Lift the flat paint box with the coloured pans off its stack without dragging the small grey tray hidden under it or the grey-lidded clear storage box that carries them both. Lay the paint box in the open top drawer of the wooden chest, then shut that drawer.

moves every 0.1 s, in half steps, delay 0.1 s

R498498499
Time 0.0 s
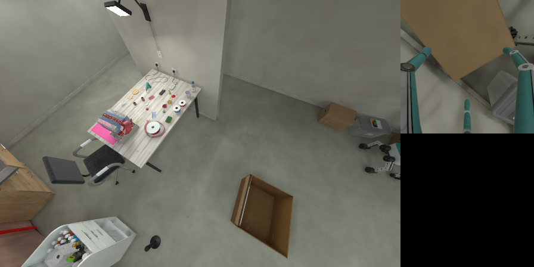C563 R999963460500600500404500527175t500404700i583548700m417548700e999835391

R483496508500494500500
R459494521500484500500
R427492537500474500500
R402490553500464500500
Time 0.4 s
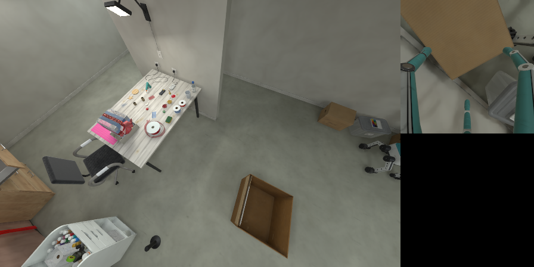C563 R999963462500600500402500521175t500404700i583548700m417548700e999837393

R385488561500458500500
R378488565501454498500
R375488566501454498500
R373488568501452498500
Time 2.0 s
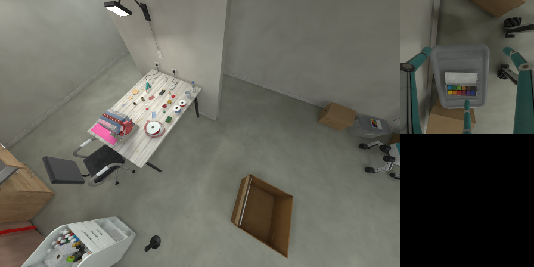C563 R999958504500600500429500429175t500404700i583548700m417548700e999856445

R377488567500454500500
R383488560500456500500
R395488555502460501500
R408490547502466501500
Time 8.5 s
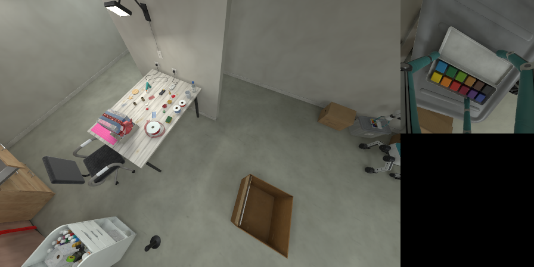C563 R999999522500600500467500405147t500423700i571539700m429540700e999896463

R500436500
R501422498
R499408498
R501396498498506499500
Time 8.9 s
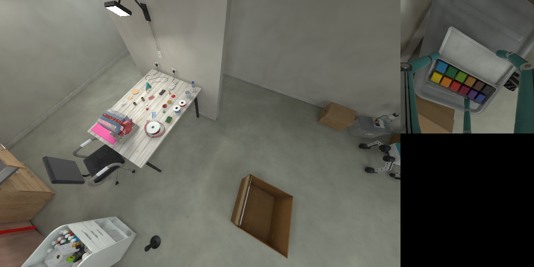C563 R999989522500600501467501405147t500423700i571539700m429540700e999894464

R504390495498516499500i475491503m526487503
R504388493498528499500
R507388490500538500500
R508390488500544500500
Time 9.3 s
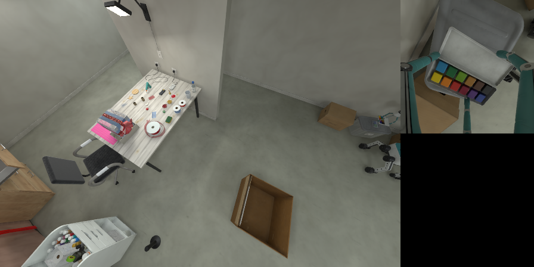C563 R999970521500600501456500410147t500424700i571540700m429541700e999891465

R508392486498548499500
R510394486498548499500
R510394486498548499500i475492503m526488503e514486510
R510394486498548499500e523468523
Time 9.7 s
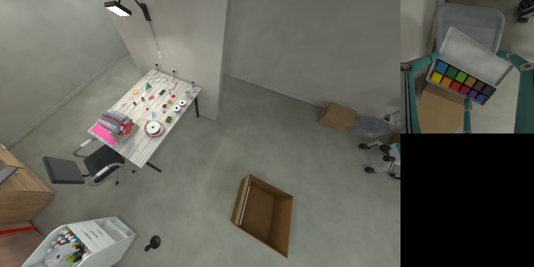C563 R999953519499600500434500425147t500424700i570540700m429541700e999890465

R510392486501548498500e529450537
R508394486499550498500e535434545
R508394486498550499500e538424548
R508394486498548499500e538416548
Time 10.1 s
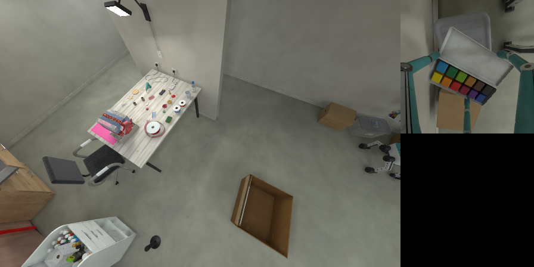C563 R999939517500600501418500443147t500424700i570541700m429541700e999884469

R508394486498548499500i474492503m526489503e539410546
R509394484498548499500e537404546
R509394484498548499500e537398544
R508394486500548500500e536390541
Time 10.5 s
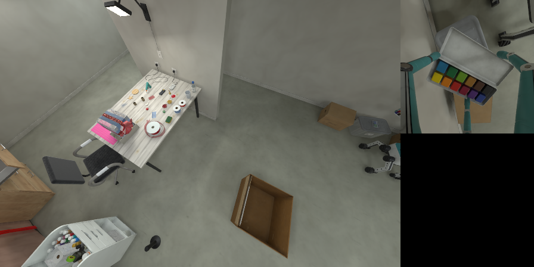C563 R999920515500600500405500470147t500425700i570542700m428542700e999866479

R510392486500550500500e535384537
R510392486498550499500e532376532
R509392484498550499500t499512501m526489503e530370525
R508396486498548499500e528366520
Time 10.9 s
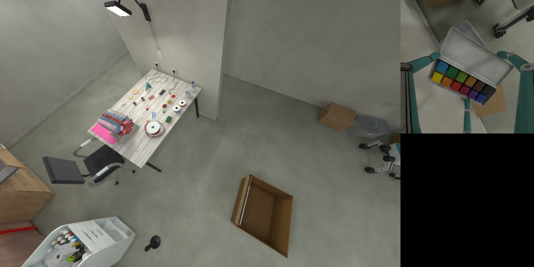C563 R999904513500600500400500497147t500425700i570542700m428542700e999847485

R508400486498546499500e524386511
R508410488498540501500t499511501i474491503m527489503e519406505
R505420489499536502500e516414501
R503440490500526500500t499510502e513428499
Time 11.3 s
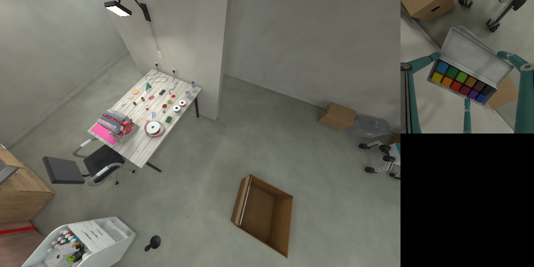C563 R999889511500600500402500520147t500425700i570542700m428542700e999829486

R502462494500516500500e509454498
Re505480497
Rt499510501
Rt499510501m527490504
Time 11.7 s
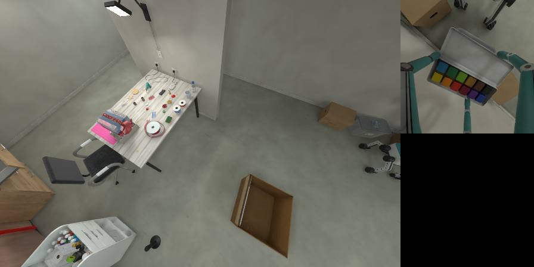C563 R999885510500600500404500527147t500425701i570542700m428542700e999824486

Rt499510501
Rt499510501m528489503
R498494499t499510501m530489503
R497486497t499509501m529489503e499498496
R497474497502500499500t498509501i474492503e496490491
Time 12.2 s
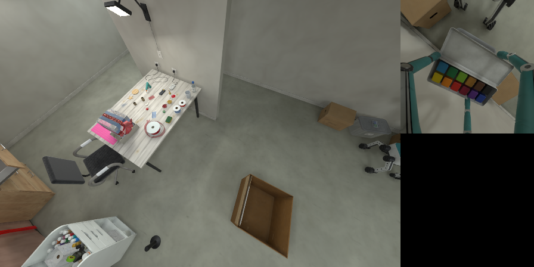C563 R999885510500600500404500527147t500425701i570542700m428543700e999823486

R497460497t498509501m528489503e495478482
R499448498t498509501e494464476
R498438499t498509501e494454471
R499430498t498509501m529490503e492446471
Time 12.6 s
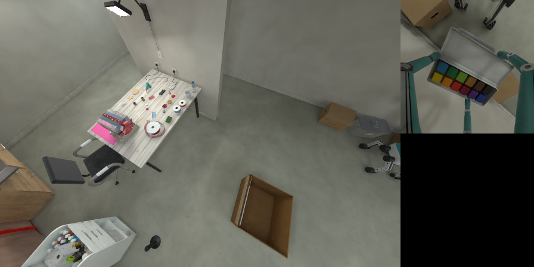C563 R999880510500600500404500527147t500425701i570542700m428543700e999820484

R496426499t498509501e492442471
R498430499t498508501e492442471
R498434499t498508501e492444471
R498438499502500499500t498508501e494444471
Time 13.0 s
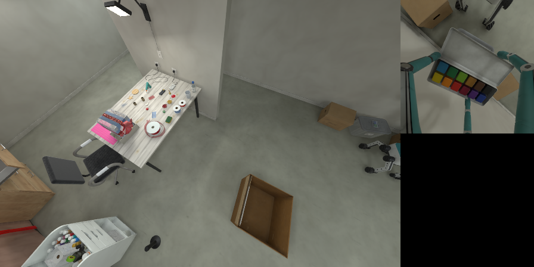C563 R999868510500600501404500527147t500425701i570542700m428543700e999810480

R499438498t498508501e493444473
R499440498t498508501e493446475
R499444498500500500500t498508501e493448475
R498442499t498508501e493446475
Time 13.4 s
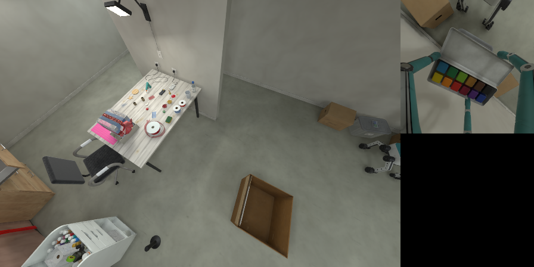C563 R999859510501600501404500527147t500425701i570542700m428543700e999801475

R496440499t498507501e492444477
R496442499t498507501e491446479
R498442499t498507501e493448479
R498446499t498508501e493450479
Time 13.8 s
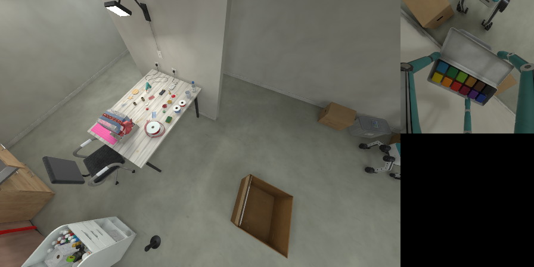C563 R999849510501600501404500527147t500425701i570542700m428543700e999790471

R498440499t498507501m529490503e493448481
R499444498t498507501e493452481
R498442499t498507501e492450483
R499446498t498507501e492452483
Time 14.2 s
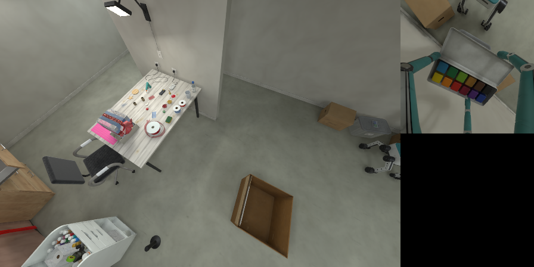C563 R999840510501600501404500527147t500425701i570542700m428543700e999782468

R498442499500500500500t498507501e492450485
R498442499t498507501m529491503e492452485
R498440499t498507501e491452487
R496444499t498507501e493456488
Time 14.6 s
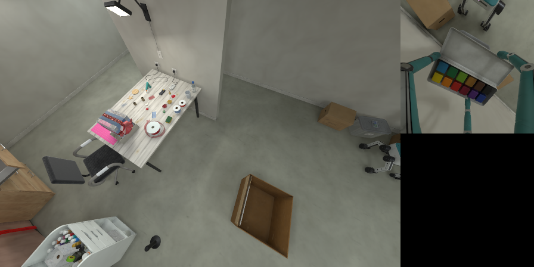C563 R999833510501600501404500527147t500425701i570542700m428543700e999776466

R496450499t498507501e493462490
R498460499498500499500t498507501e493470490
R498472499t498507501e494484492
Rt498507501e495498495
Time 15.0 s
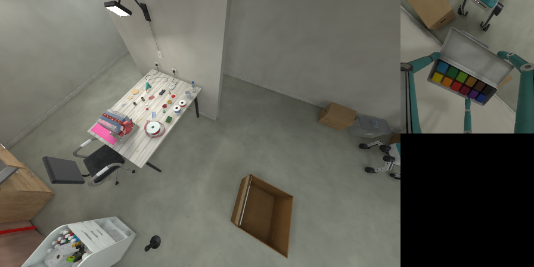C563 R999824510501600500404500527147t500425701i570542700m429543700e999768464

R499492498500500500500t498507501
Rt498507501
Rt498507501
Rt498507501
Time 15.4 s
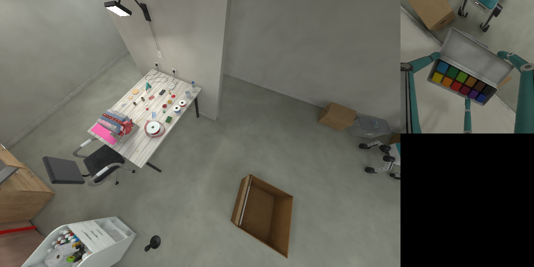C563 R999823510500600500404501527147t500425701i570542700m429543700e999769464

R496496499t498507501m530491503
Rt498507501
Rt498507501
Rt498507501 B497506504
Rt498507501 B492515510
Rt498507501 B486524516
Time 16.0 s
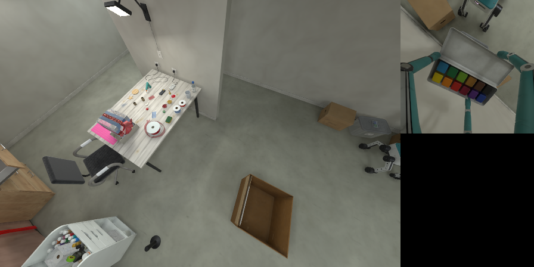C563 R999823510500600500404500527147t500425701i570542700m429543700e999769464

Rt498507501 B480533522
Rt498507501 B476541528
Rt498507501 B472546533
Rt498507501 B469550536
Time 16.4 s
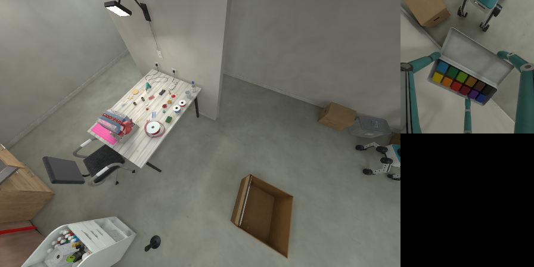C563 R999823506500600500402500520147t500425701i570542700m429543700e999769467

Rt498507501 B466554538
Rt498507501 B465555539
Rt498507501 B465555540
Rt498507501 B467554539
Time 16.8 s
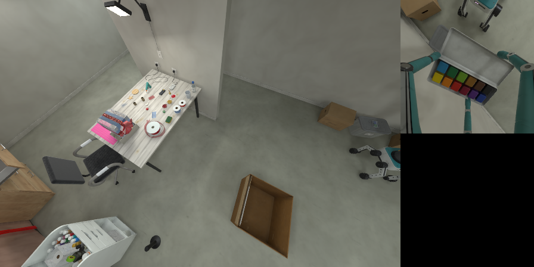C563 R999823497501600500400501509147t500425701i570542700m429543700e999769466

Rt498507501 B469551536
Rt498507501 B471546533
Rt498507501 B475540528
Rt498507501 B480533523
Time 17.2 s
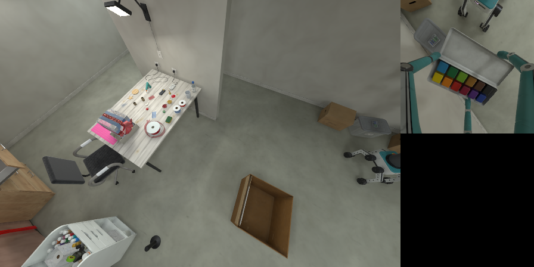C563 R999823481501600500400501497147t500425701i570542700m429543700e999769459

Rt498507501 B486525517
Rt498507501 B491515511
Rt498507501 B497507505
Rt498507501 B503507506
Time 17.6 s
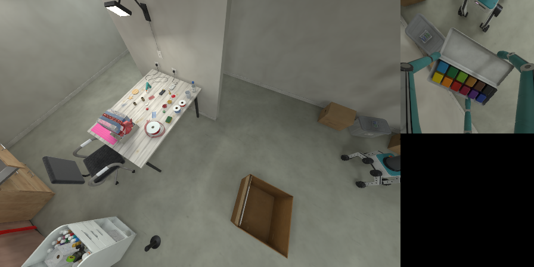C563 R999823474501600500400501492147t500425701i570542700m429543700e999769457

Rt498507501 B510515514
Rt498507501 B517528524
Rt498507501 B523539532
Rt498507501 B527548539
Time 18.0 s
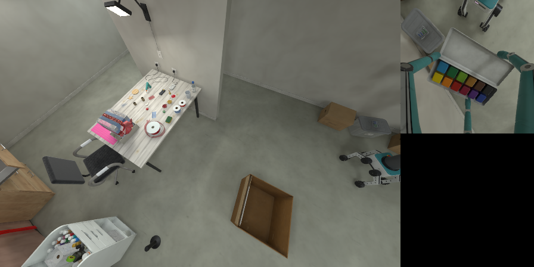C563 R999823477499600500401499487147t500425701i570542700m429543700e999769466

R483498495501500498500t498507501 B529552544
Rt498507501 B530553546
Rt498507501 B530551545
Rt498507501 B528547543
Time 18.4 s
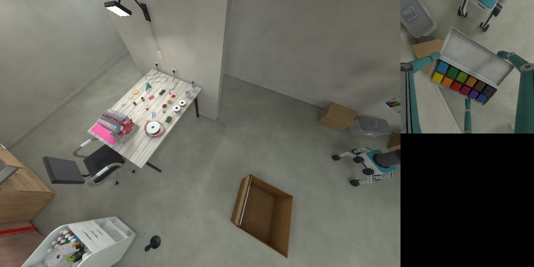C563 R999823479501600500403501476147t500425701i570542700m429543700e999769478

R509496498t498507501 B525542538
Rt498507501 B521534531
Rt498507501 B515524522
Rt498507501m530490504 B508513512
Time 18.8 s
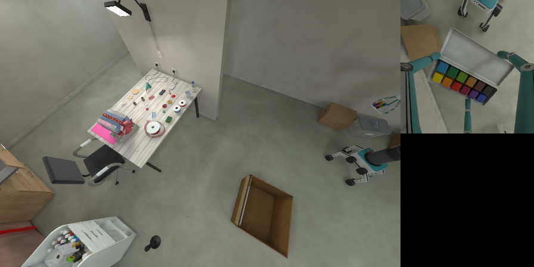C563 R998823479501600500406501465147t500425701i570542700m429543700e999769488

Rt498507501 B504505504
Rt498507501 B506502502
Rt498507501m530490503 B514504505
Rt498507501 B523507509
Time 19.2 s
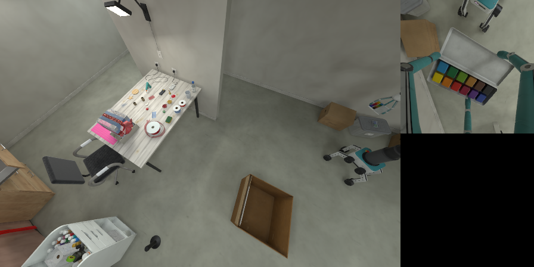C563 R992823478500600500407500462147t500425701i570542700m429543700e999769490

Rt498507501 B530511512
Rt498507501 B537513515
Rt498507501 B544515518
Rt498507501 B549516520
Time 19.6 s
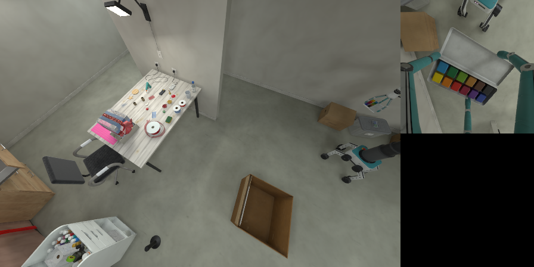C563 R980823487500600500409500459147t500425701i570542700m429543700e999769501

Rt498507501 B554517522
Rt498507501 B559518524
Rt498507501 B562520525
Rt498507501 B564521526
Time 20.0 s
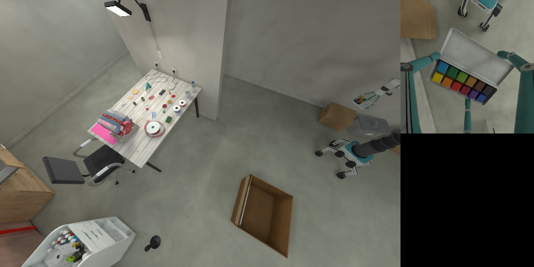C563 R956823499500600500412500453147t500425701i570542700m429543700e999769519

Rt498507501 B566522527
Rt498507501 B567522528
Rt498507501 B566522528
Rt498507501 B565521527
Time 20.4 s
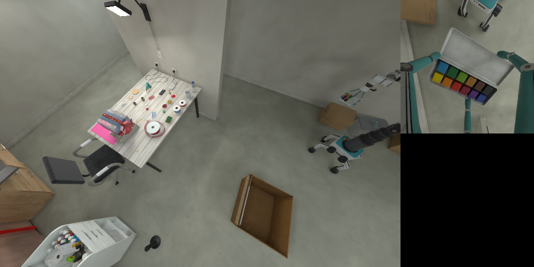C563 R921823515500600500416500445147t500425701i570542700m429543700e999769545

Rt498507501 B563521526
Rt498507501 B560520524
Rt498507501 B556518523
Rt498507501 B551517521
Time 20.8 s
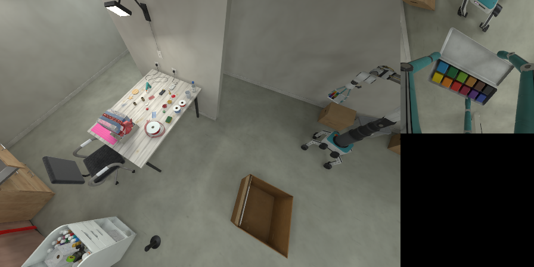C563 R895823525500600500420500439147t500425701i570542700m429543700e978769558

Rt498507501 B545515519
Rt498507501 B539513516
Rt498507501 B533510513
Rt498507501 B526508511
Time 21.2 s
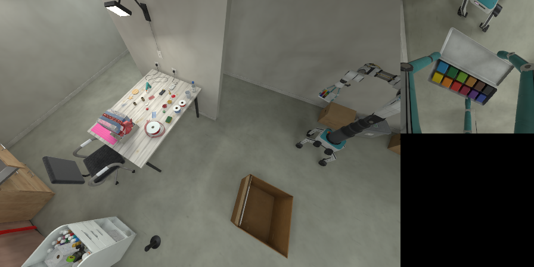C563 R870823531501600500424500434147t500425701i570542700m429543700e949769571

Rt498507501 B518505508
Rt498507501 B510503504
Rt498507501 B504501501
Rt498507501 B503500500
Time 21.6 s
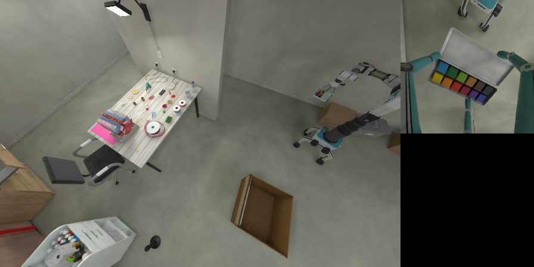C563 R862823533501600500426500433147t500425701i570542700m429543700e942769574

Rt498507501 B507500501
Rt498507501 B512500501
Rt498507501 B517500501
Rt498507501 B521500502
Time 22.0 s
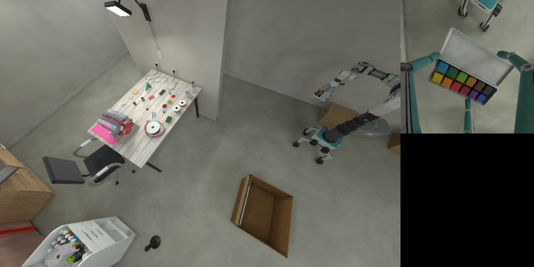C563 R860823535500600500426500433147t500425701i570542700m429543700e940769576

Rt498507501 B526500503
Rt498507501i473492503 B530500503
Rt498507501 B534499503
Rt498507501 B538499504
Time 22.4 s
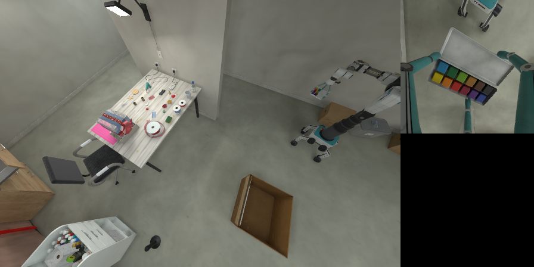C563 R851823544500600500426500432147t500425701i570542700m429543700e929769587

Rt498507501 B542499504
Rt498507501 B546500504
Rt498507501 B549500505
Rt498507501 B552500505
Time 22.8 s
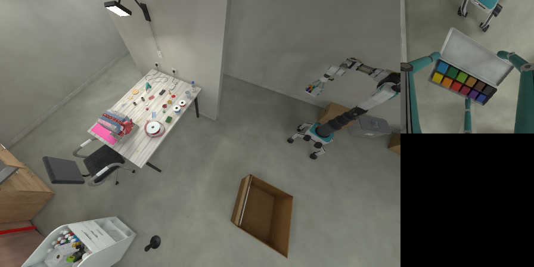C563 R837823557500600500427500431147t500425701i570542700m429543700e914769601

Rt498507501 B556500505
Rt498507501 B559500506
Rt498507501 B561499506
Rt498507501 B564499506
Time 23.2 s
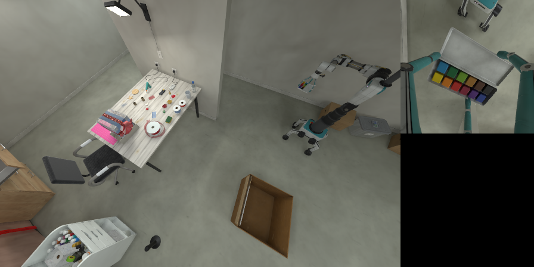C563 R818823573500600500429500430147t500425701i570542700m429543700e894769619

Rt498507501 B566499506
Rt498507501 B568500507
Rt498507501 B570500507
Rt498507501 B572499507
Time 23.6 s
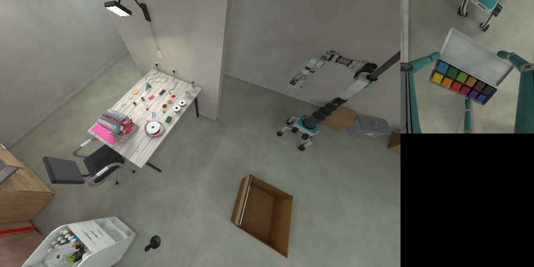C563 R797823592500600500430500429147t500425701i570542700m429543700e871769640

Rt498507501 B573499507
Rt498507501 B573500507
Rt498507501 B574500507
Rt498507501 B575500507
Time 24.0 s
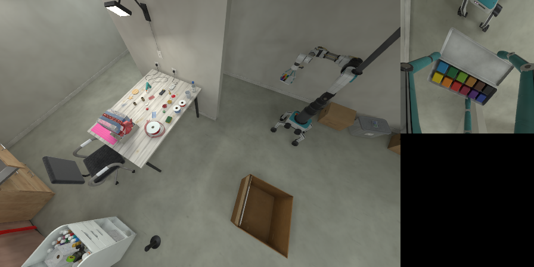C563 R775823610500600500431500427147t500425701i570542700m429543700e852769657

Rt498507501 B575499507
Rt498507501 B574499507
Rt498507501 B574499507
Rt498507501 B573500507
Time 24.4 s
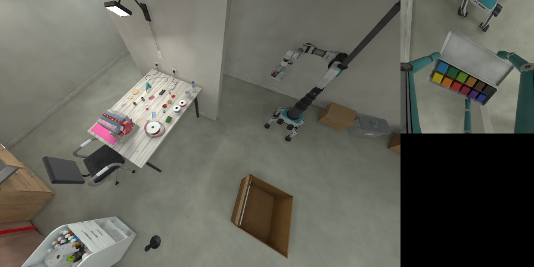C563 R747823633500600500433500426147t500425701i570542700m429543700e818769684

Rt498507501 B572500507
Rt498507501 B571500507
Rt498507501 B570499507
Rt498507501 B568499507
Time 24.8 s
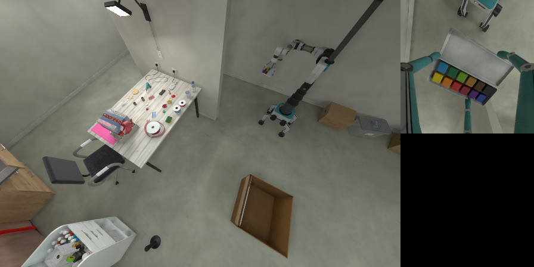C563 R725823649500600500434500424147t500425701i570542700m429543700e799769699

Rt498507501 B566500506
Rt498507501 B564500506
Rt498507501 B561500506
Rt498507501 B558499506
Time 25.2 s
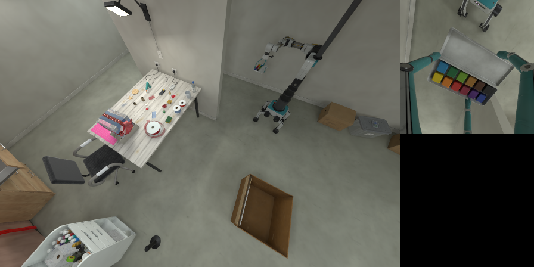C563 R701823667500600500436500423147t500425701i570542700m429543700e774769718

Rt498507501 B555499505
Rt498507501 B552499505
Rt498507501 B548500505
Rt498507501 B545500504
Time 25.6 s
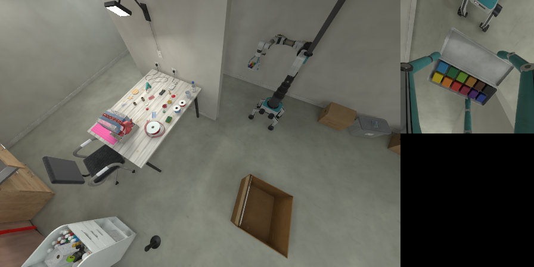C563 R681823681500600500437500422147t500425701i570542700m429543700e754769733

Rt498507501 B542500504
Rt498507501 B538500504
Rt498507501 B533500503
Rt498507501 B529499502
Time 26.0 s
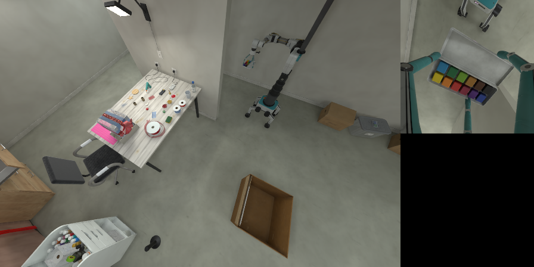C563 R666823691500600500438500421147t500425701i570542700m429543700e738769744

Rt498507501 B525499502
Rt498507501 B521500502
Rt498507501 B516500502
Rt498507501 B511500501
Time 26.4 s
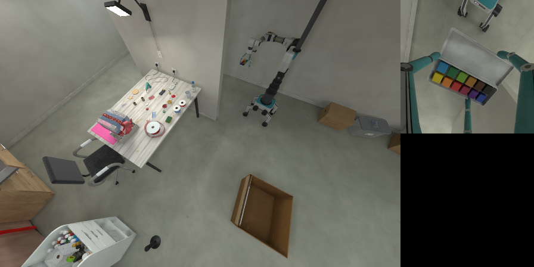C563 R657823697500600500439500421147t500425701i570542700m429543700e728769751

Rt498507501 B507500501
Rt498507501
Rt498507501 B502500500
Rt498507501 B505500500
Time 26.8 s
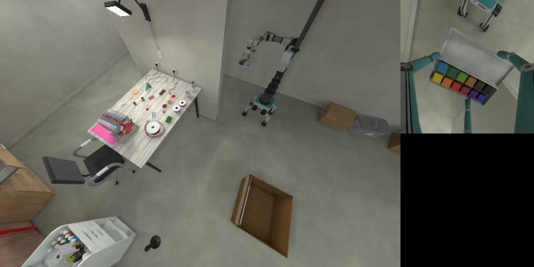C563 R654823699500600500439500421147t500425701i570542700m429543700e725769753

Rt498507501 B509500501
Rt498507501 B513500501
Rt498507501 B517500501
Rt498507501 B520500501
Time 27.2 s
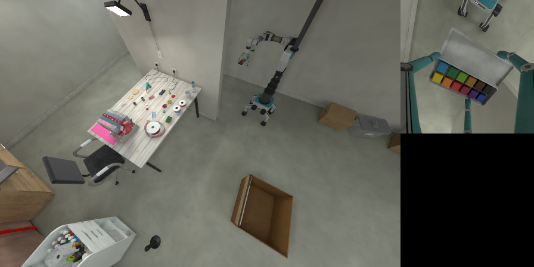C563 R650823701500600500439500421147t500425701i570542700m429543700e720769756

Rt498507501 B524500501
Rt498507501 B528500501
Rt498507501 B531500501
Rt498507501 B534500502
